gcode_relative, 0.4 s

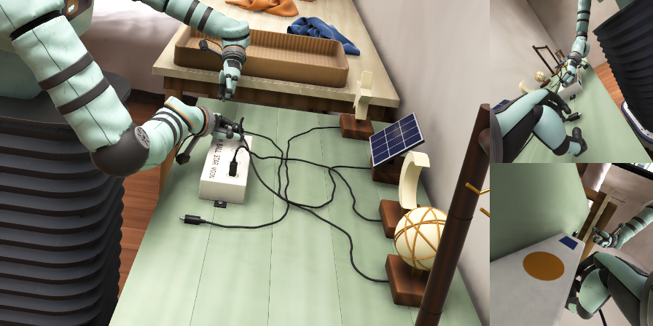R 422 165 51, 91 18 -38, -18 98 3, 2, tips 8 29 89, 15 50 93, 5 38 52. L 351 373 53, -16 -31 -94, -33 91 -24, 17, tips 13 -19 91, 14 -60 91, 5 -37 62. Camera 440 -1141 605, -1 90 -43, 99 6 12

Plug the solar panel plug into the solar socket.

T1 G91 G1 X-5.1 Y0.4 Z9.6 A0.0 B0.0 C0.0 S6.6
T1 M100 (thumb) -2.4 -9.1 2.9
T1 M100 (index) -1.4 10.3 2.9
T2 G91 G1 X30.1 Y-40.8 Z1.4 A6.8 B2.5 C-10.6 S17.0
